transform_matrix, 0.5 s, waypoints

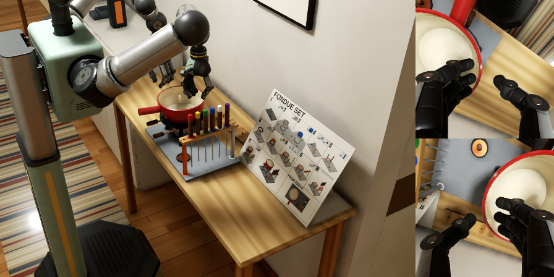R 466 -150 235, -3 -2 -100, -48 88 0, 25, tips 0 -22 144, 23 24 146, 0 21 146, -23 26 146. L 382 16 235, -3 -2 -100, -47 88 0, 24, tips 0 22 144, 23 -24 147, 0 -20 147, -23 -26 146. Base. Camera -234 -1506 1135, 39 71 -59, 88 -48 -1
right matrix: -0.879 -0.476 -0.029 0.466 -0.476 0.879 -0.017 -0.150 0.034 -0.001 -0.999 0.235; gripper: 0.025; thumb: 0.000 -0.022 0.144; index: 0.023 0.024 0.146; middle: 0.000 0.021 0.146; ring: -0.023 0.026 0.146
left matrix: -0.882 -0.471 -0.035 0.382 -0.470 0.882 -0.024 0.016 0.042 -0.005 -0.999 0.235; gripper: 0.024; thumb: 0.000 0.022 0.144; index: 0.023 -0.024 0.147; middle: 0.000 -0.020 0.147; ring: -0.023 -0.026 0.146
base: 0.000 0.000 0.000

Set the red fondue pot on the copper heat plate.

right matrix: -0.879 -0.476 -0.031 0.438 -0.475 0.880 -0.019 -0.165 0.037 -0.002 -0.999 0.292; gripper: 0.038; thumb: 0.000 -0.029 0.145; index: 0.023 0.027 0.146; middle: 0.000 0.027 0.146; ring: -0.023 0.030 0.146
left matrix: -0.894 -0.447 -0.034 0.353 -0.447 0.894 -0.023 0.030 0.041 -0.006 -0.999 0.293; gripper: 0.038; thumb: 0.000 0.028 0.145; index: 0.023 -0.028 0.147; middle: 0.000 -0.027 0.147; ring: -0.023 -0.029 0.146
